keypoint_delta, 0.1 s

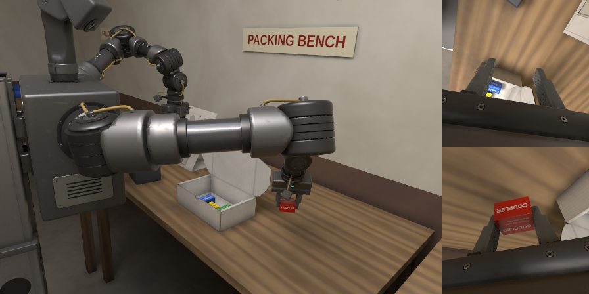R 227 470 876, 6 93 37, -99 1 13, 47. L -171 351 1215, 0 100 0, 63 0 77, 59. Base. Camera 583, 1 32 95, 100 -4 0

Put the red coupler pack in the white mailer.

R451491498480502510488500488 L500500501 B500500500
